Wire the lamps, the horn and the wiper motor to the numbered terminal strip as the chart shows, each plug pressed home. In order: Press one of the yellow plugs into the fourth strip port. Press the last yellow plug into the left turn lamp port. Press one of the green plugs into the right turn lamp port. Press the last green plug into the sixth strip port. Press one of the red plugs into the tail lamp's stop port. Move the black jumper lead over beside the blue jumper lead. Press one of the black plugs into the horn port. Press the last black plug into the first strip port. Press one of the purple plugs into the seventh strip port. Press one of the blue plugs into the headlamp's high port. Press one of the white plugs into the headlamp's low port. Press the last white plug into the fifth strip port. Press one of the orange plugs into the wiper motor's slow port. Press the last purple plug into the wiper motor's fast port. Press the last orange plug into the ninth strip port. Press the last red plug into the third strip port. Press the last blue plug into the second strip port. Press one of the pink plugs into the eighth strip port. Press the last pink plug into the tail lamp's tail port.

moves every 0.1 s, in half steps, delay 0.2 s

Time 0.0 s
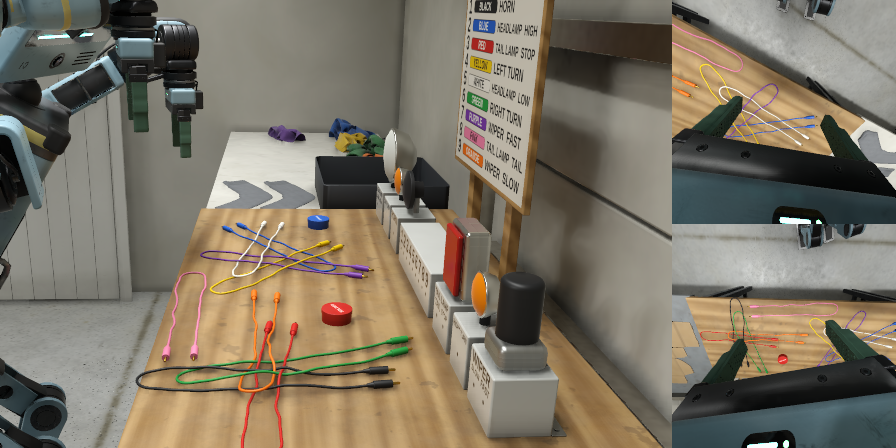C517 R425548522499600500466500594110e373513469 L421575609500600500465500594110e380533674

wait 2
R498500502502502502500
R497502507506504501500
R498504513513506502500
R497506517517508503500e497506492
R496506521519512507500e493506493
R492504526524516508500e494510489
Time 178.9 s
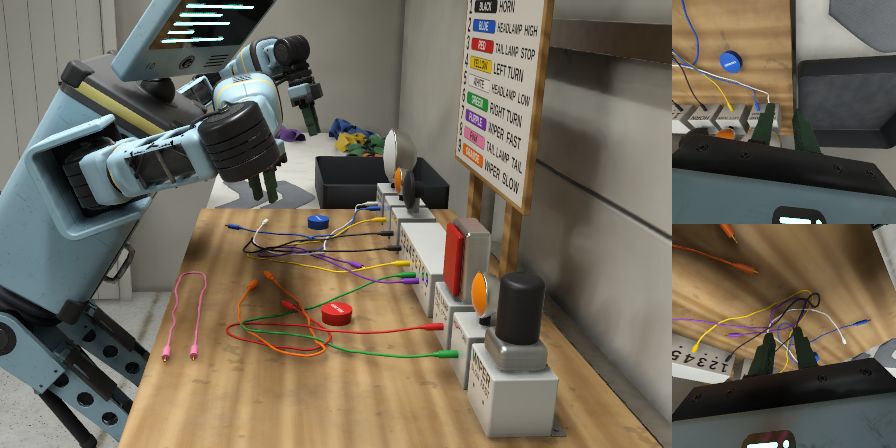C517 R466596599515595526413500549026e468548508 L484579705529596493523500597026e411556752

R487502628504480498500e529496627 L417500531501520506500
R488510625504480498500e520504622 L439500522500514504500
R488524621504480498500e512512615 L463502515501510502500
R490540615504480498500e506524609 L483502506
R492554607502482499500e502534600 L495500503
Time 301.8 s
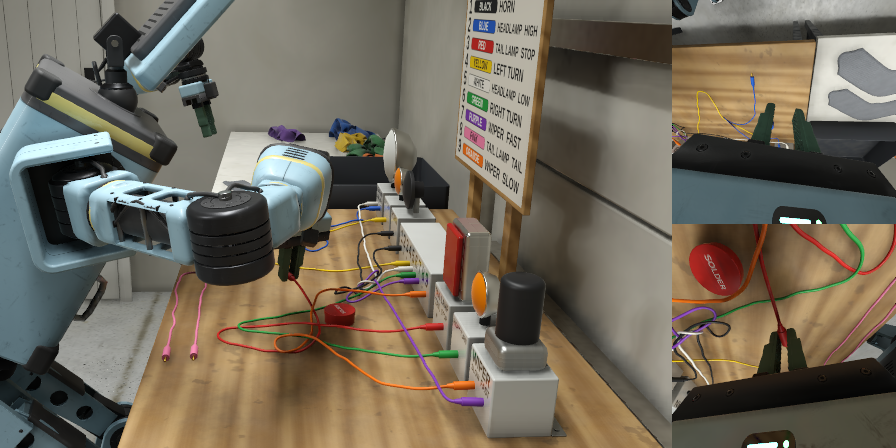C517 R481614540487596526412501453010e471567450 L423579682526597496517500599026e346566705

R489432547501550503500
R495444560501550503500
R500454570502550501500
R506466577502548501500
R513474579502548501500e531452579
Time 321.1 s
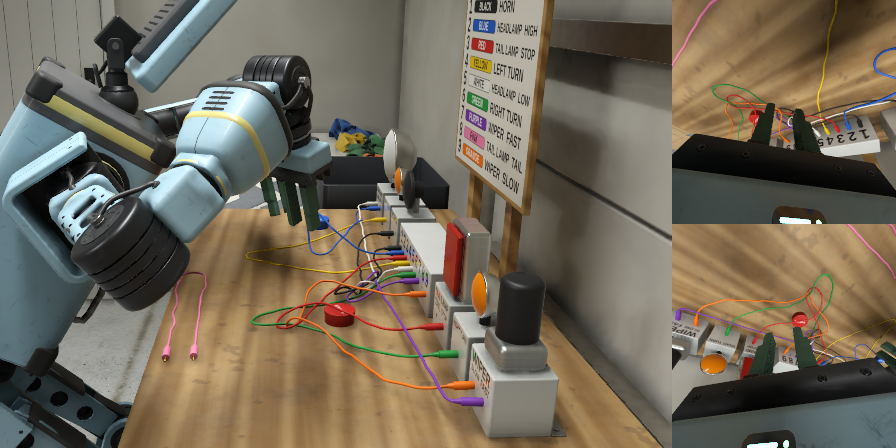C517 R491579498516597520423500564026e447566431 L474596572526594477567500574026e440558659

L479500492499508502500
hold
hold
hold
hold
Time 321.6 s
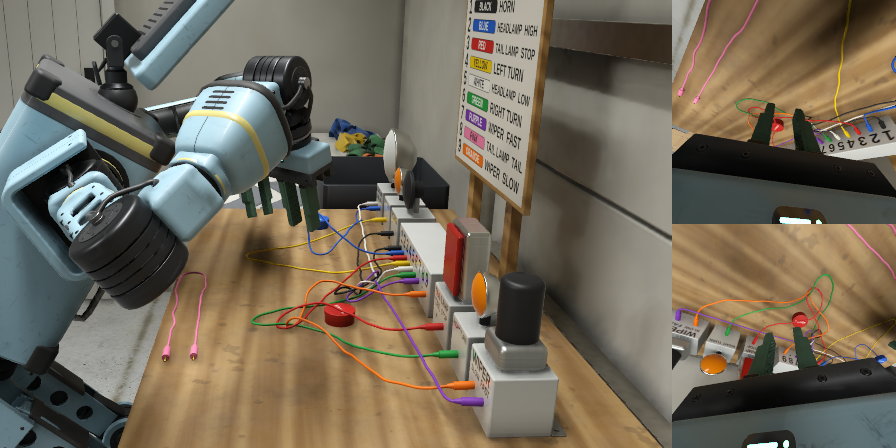C517 R491579498516597520423500564026e447566431 L466596569522594474574501567026e440557659

B499497498
B498492493
B496486489
B494481485
B493476481
B492472477
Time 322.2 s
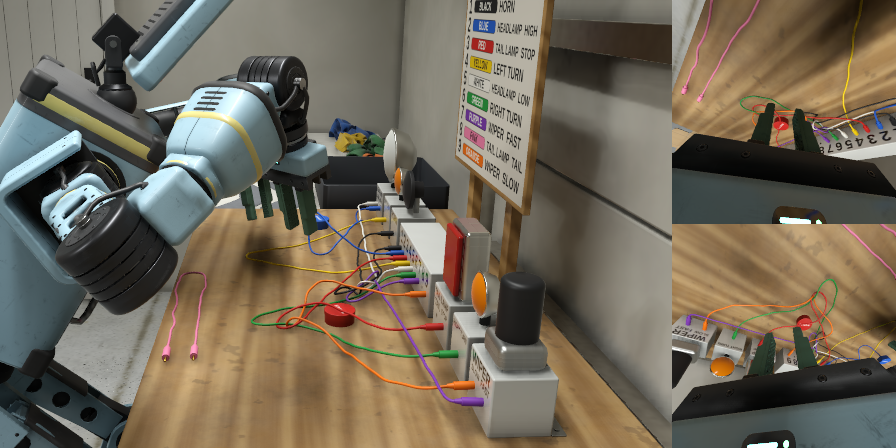C517 R490579491517597519425500566026e445566427 L467596563521594474576501565026e442557654

B491468475
B490466474
B489465472
B489465471
B489465471
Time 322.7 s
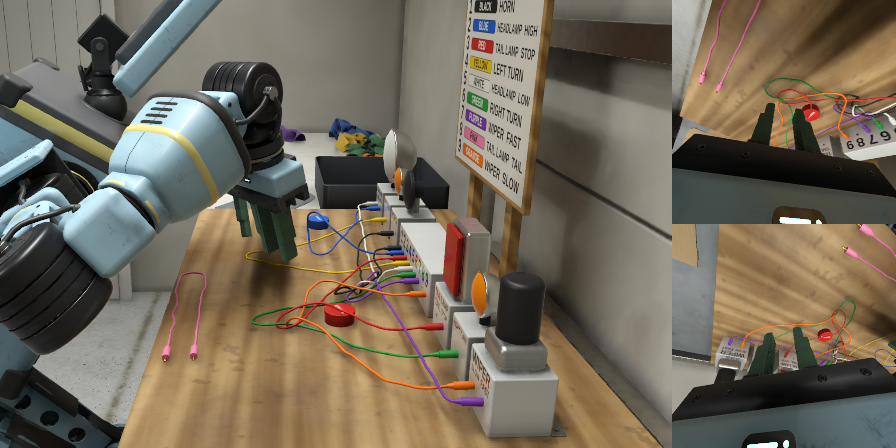C517 R484579463518597518431500572026e434566404 L468596537519594472582501558026e451557632

B490466473
B491468475
B491471478
B492476481
B494481484
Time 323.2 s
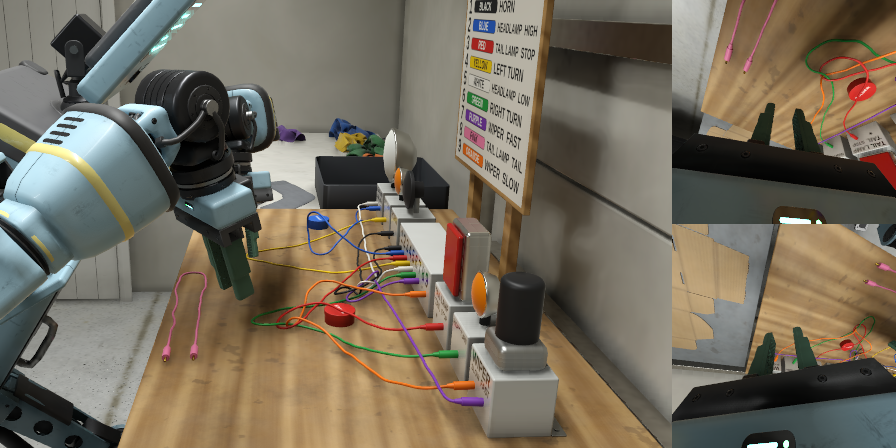C517 R474579433520597516439500579026e418566379 L466596508516594470587501549026e459557603

B496485488
B498491493
hold
hold
hold
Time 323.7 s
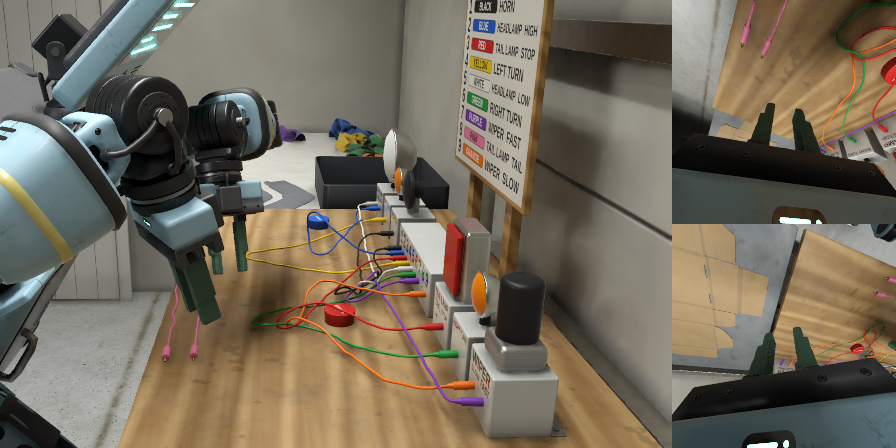C517 R469579419521597515443500582026e409566367 L463596494514594470589501545026e461557588

hold
hold
hold
hold
L490502499500504498500
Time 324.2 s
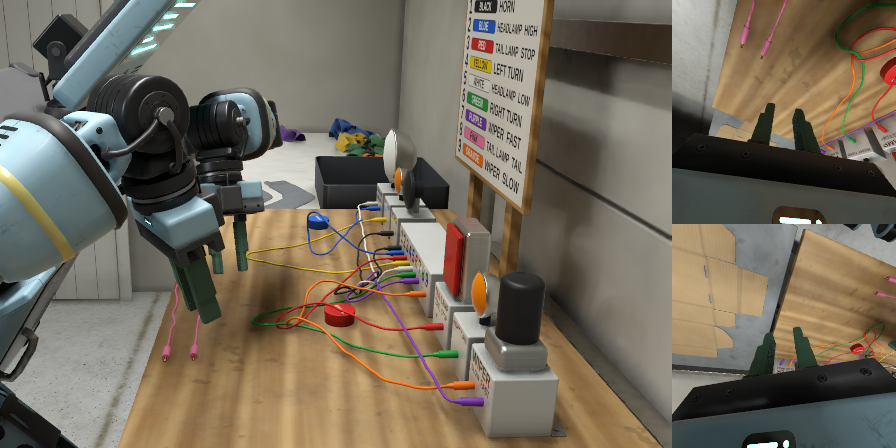C517 R469579420521597515443500582026e409566367 L464596495514594470589501545026e461557588

L476506498500510498500
L458516494500516498500
L444528493500520500500
L434542492500524500500
L430552492500526500500
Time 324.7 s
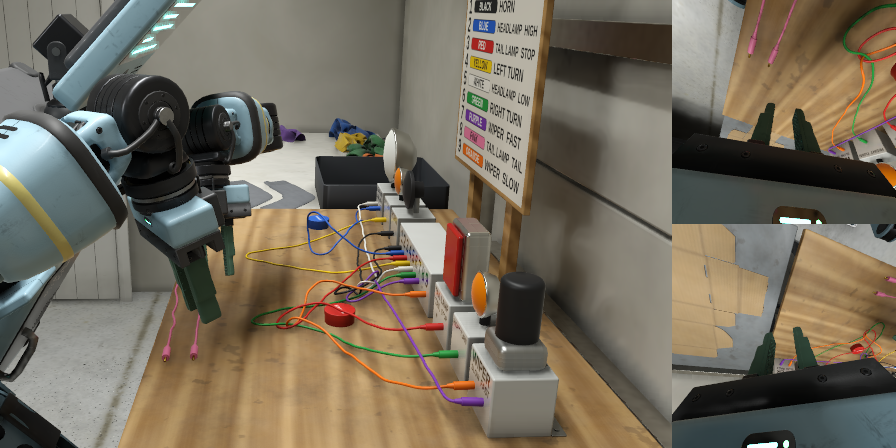C517 R469579420521597515443500582026e409566367 L457599494513594468593500537026e462558588

L438556492500524500500
L450552494500520502500
L468540497500512502500e503518494
L480526498500508500500
L490512499
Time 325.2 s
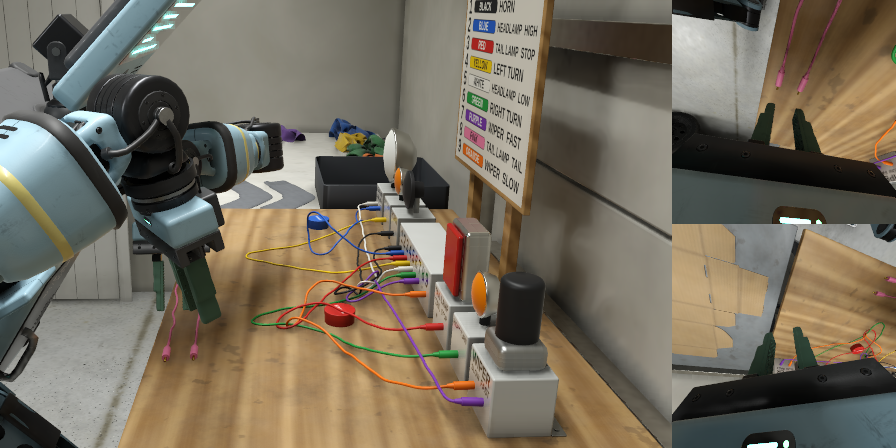C517 R469579420521597515443500582026e409566367 L441612492506594466599500517026e463566584

L496504500
hold
hold
L500512500
L500528500
L498542502
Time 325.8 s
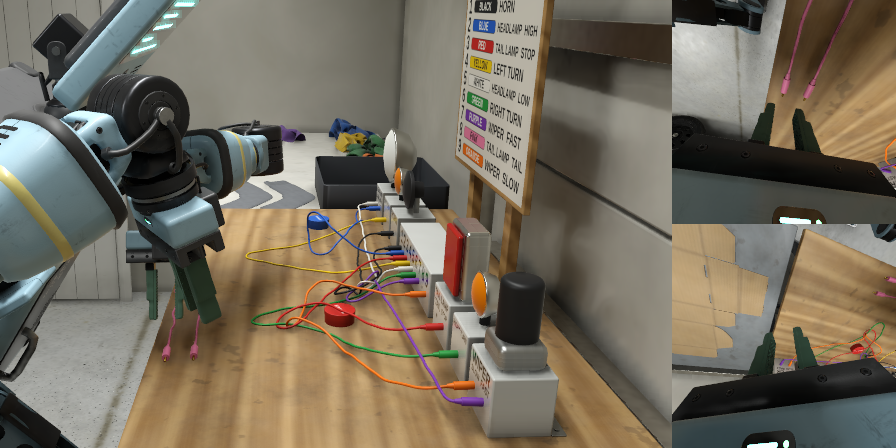C517 R469579420521597515443500582026e409566367 L440615492505594466599500515026e463567584

L498550502500498502500
L498550502
L498542502
L500530500
L500520500
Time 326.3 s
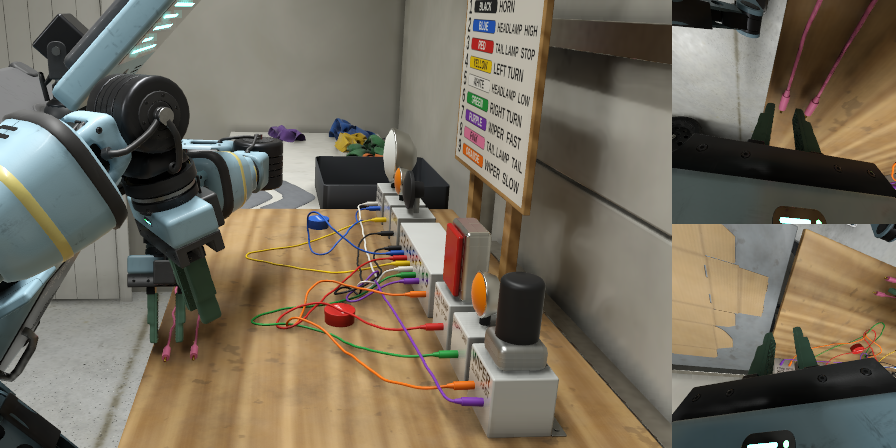C517 R469579420521597515443500582026e409566367 L439626493505594466599501516026e463574584

L500510500
L500506500502500500474
L500506500502500500500
hold
hold
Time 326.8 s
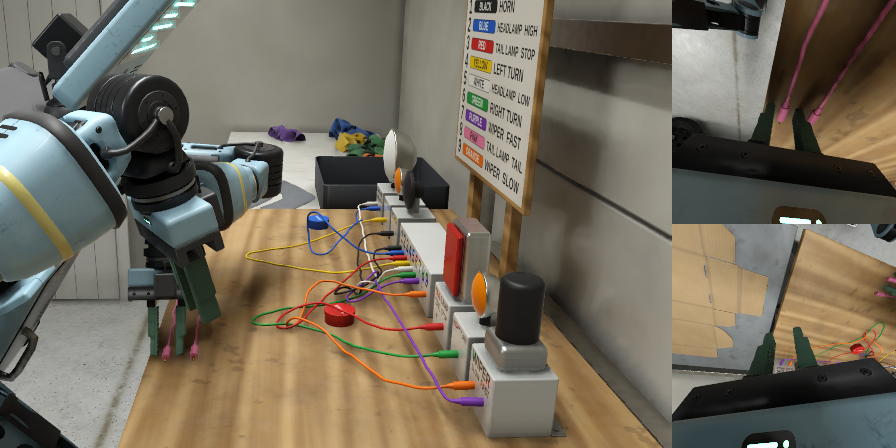C517 R469579420521597515443500582026e409566367 L440630493506594466599500516021e463577584

hold
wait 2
L496498500
L496486500
L508464505500496502500
L519448512500490500500
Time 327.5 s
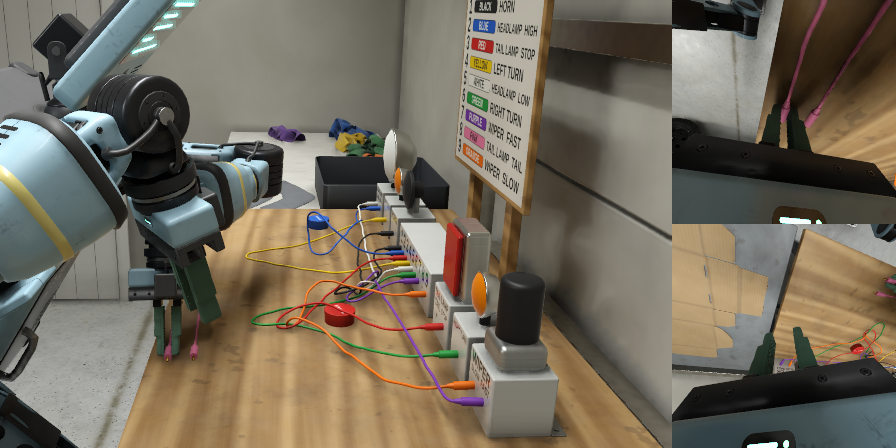C517 R469579420521597515443500582026e409566367 L439629493505594467599500516010e463577584

L536432519500484500500e496450526
L552422529500478500500
L565416536500470500500
L574418543500464500500
L584430548500460500500
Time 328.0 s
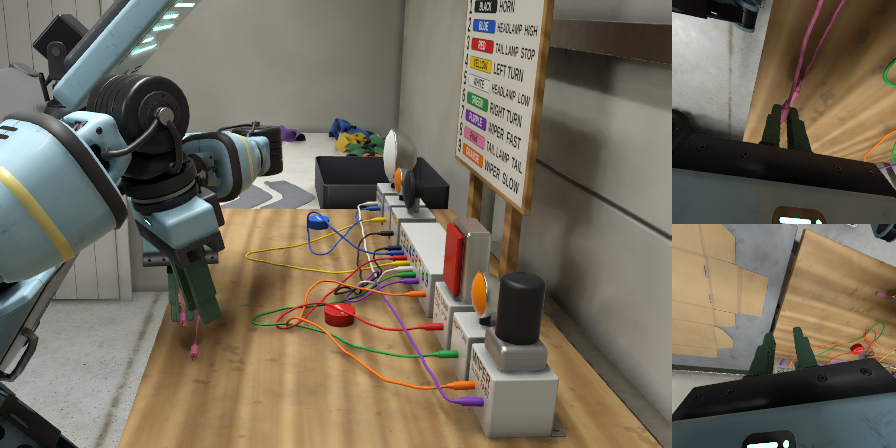C517 R469579420521597515443500582026e409566367 L446614497508594467596501527010e462567590

L590444552500458500500
L597462555502454500500
L601480557502452500500e485482531
L605492560500450500500
L609498564500450498500
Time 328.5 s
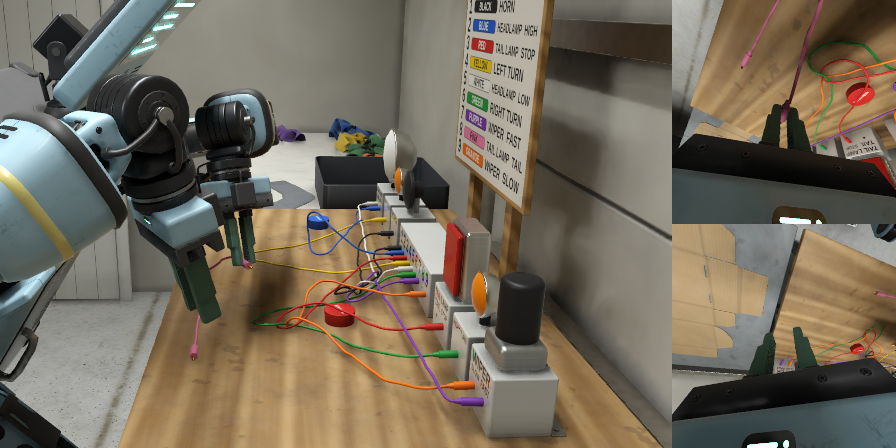C517 R469579420521597515443500582026e409566367 L470597510520594473579501561010e458559601

L609502564502450498500
L609504564502448500500e497500506
L605508562500448500500e500496498
L603516559500450498500
L599532557502454498500
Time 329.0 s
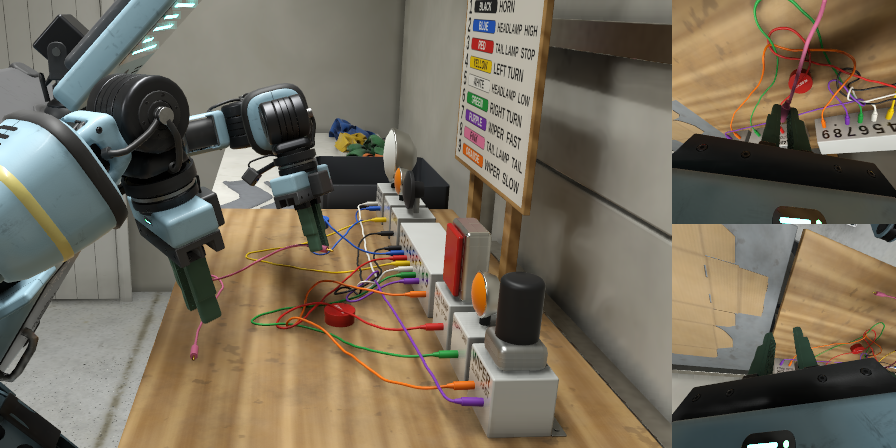C517 R469579420521597515443500582026e409566367 L499597527529595486542501591010e456558607

L594548553502456500500
L578560543500464498500
L561568534500472498500
L544568522500482498500e507526487
L529562511500490498500
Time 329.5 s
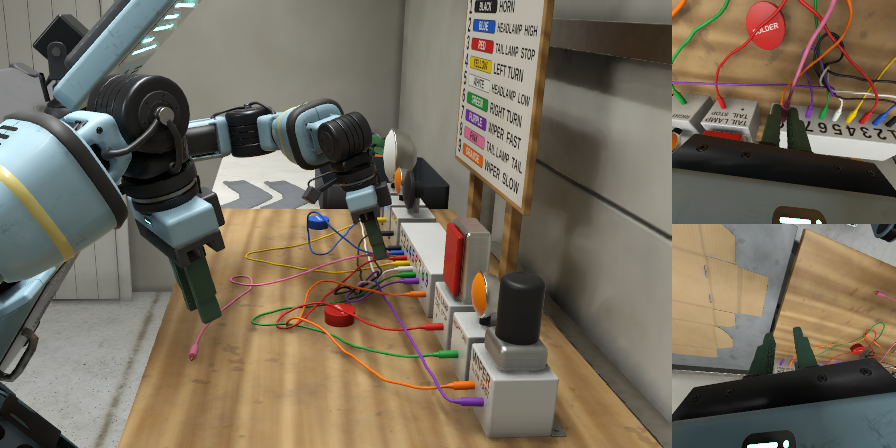C517 R469579420521597515443500582026e409566367 L524606542532595499502500600010e458563603

L518550504
L508540501500498500500
L504524498
L502514498
hold
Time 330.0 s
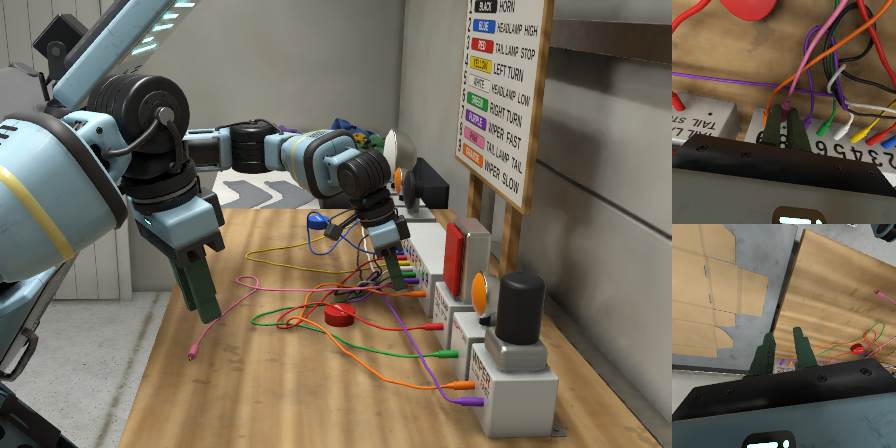C517 R469579420521597515443500582026e409566367 L532622545533594503492500600010e460570600

hold
hold
L507496511
L514490519
L517494516
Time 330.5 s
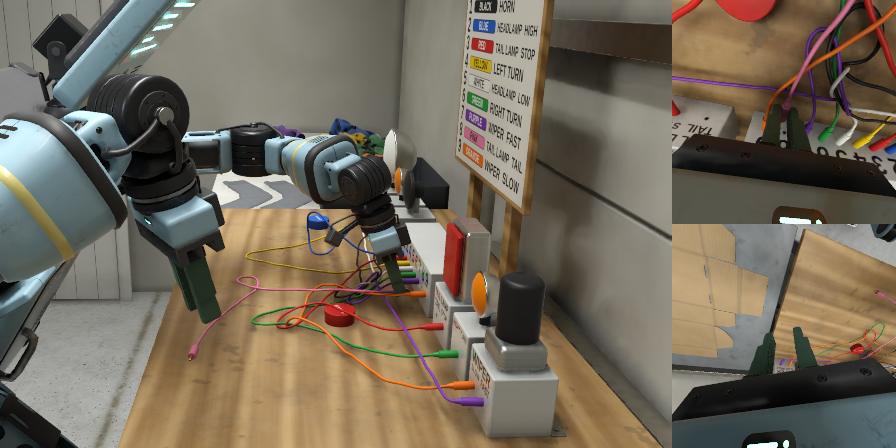C517 R469579420521597515443500582026e409566367 L532623545533594503492500600010e460571600

L514500505
L512504501
L512502501
L512502501
L516502501
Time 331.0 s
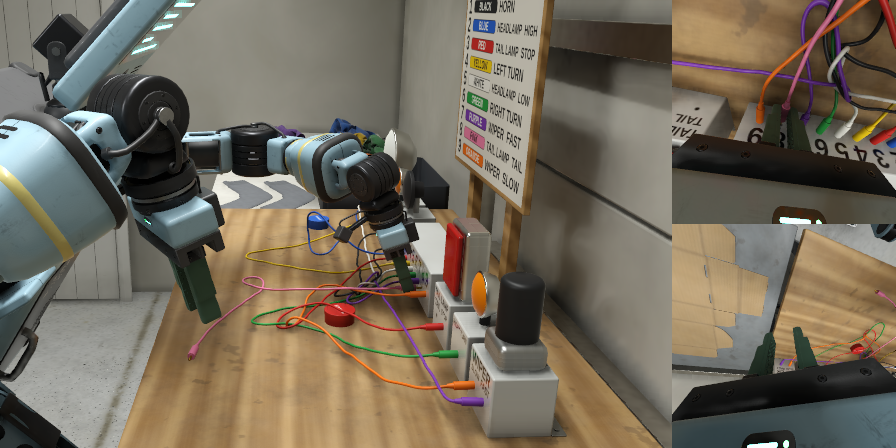C517 R469579420521597515443500582026e409566367 L536622548533594503492500600010e460571599

L520502502
L522502502
L528502503
L528504503
L526504504
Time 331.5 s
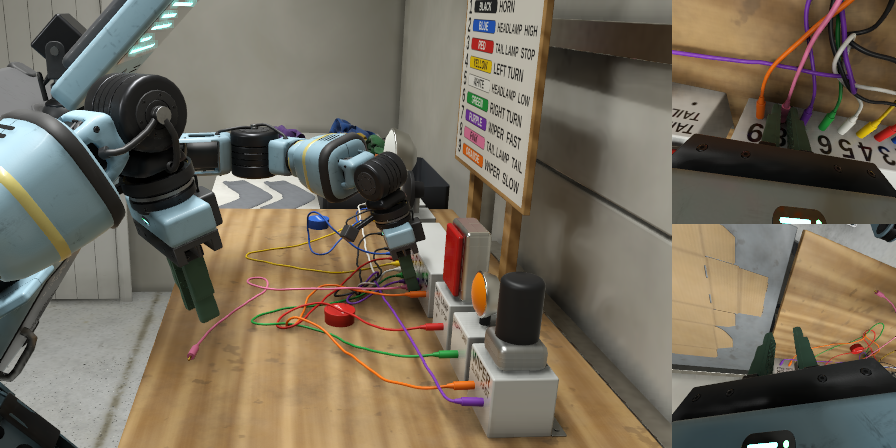C517 R468578420521597515443500582026e409566367 L538622548532595503492500600010e461571596

hold
hold
hold
L510502501
L498504500
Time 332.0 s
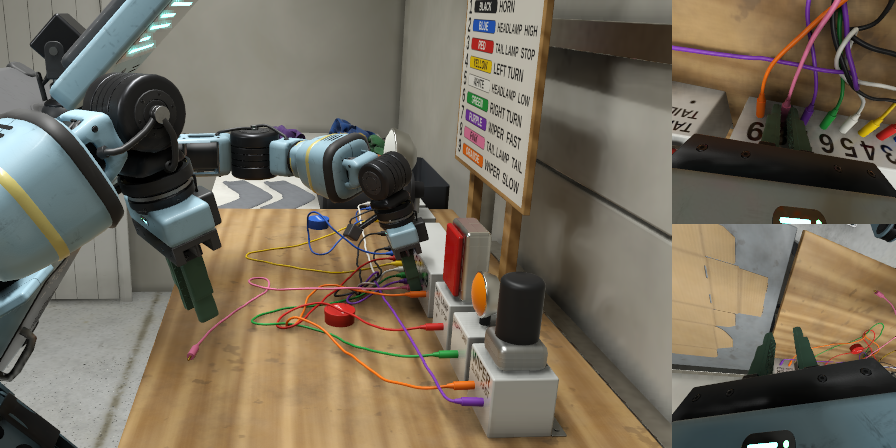C517 R468578420521597515443500582026e409566367 L539622548530595503492500600010e462571594

L496504500
L496502500
L496502500
hold
L496502500500500502510
L496502500500500502509
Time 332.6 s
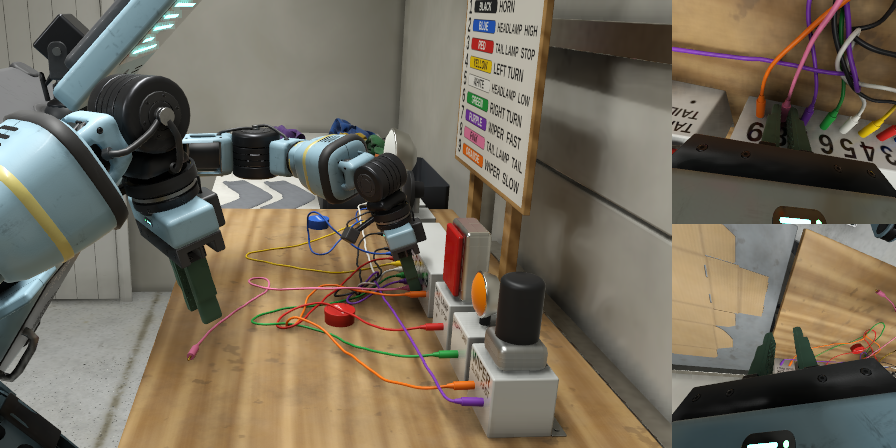C517 R469579420521597515443500582026e409566367 L539622548534594503492500600010e461571597

hold
hold
L500498500
L498492500
L496482498502502500500
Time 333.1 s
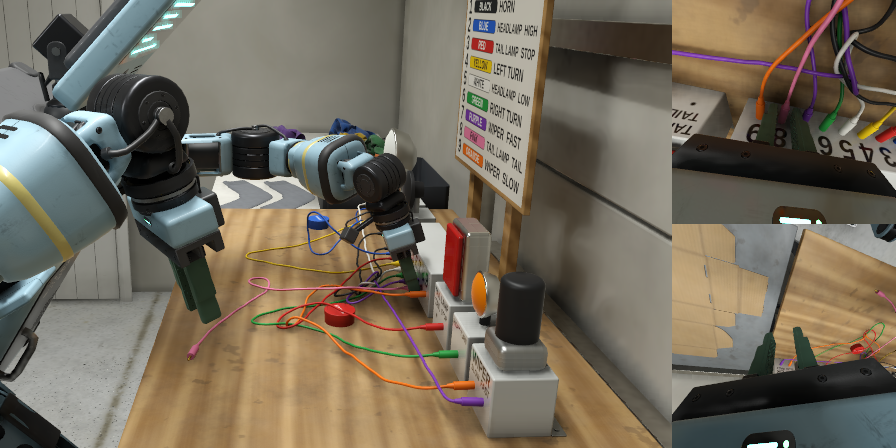C517 R469579420521597515443500582026e409566367 L538622548533594502492500600019e461571597

L490466495502504500500e498476504
L483452490500508500507e497468508
L467436483500516500500e492468517
L452428472500524500500e488462523
L437430462500534500500
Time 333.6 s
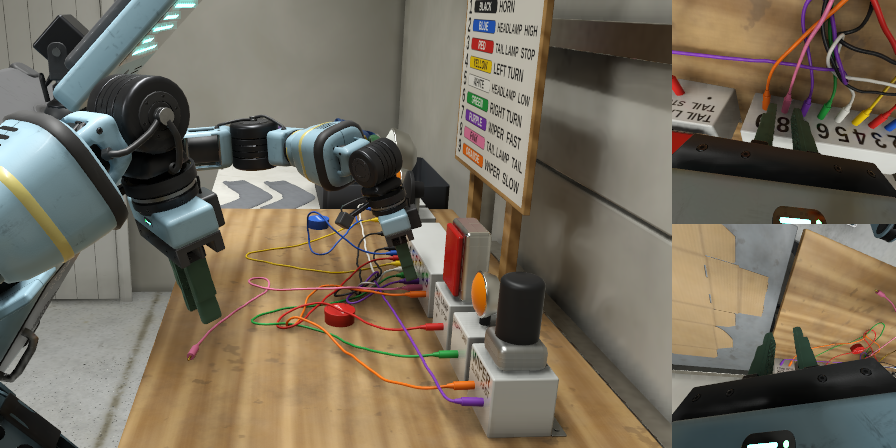C517 R469579420521597515443500582026e409566367 L535614547533594502497500600026e460567598

L424438453500542500500
L412454446500548500500
L405472441500554502500
L401486437498556502500e493496515
L397494435498558502500e495500512
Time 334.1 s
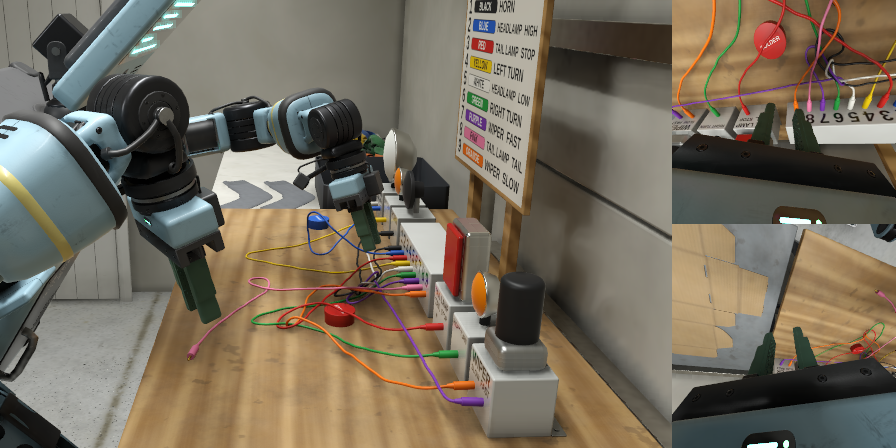C517 R469579420521597515443500582026e409566367 L516598535532594490533499594026e457559604

L395498434500558500500e500500500
L395502434500558500500
L395502434500560502500
L395504436500560502500
L399512437498556502500e513510471
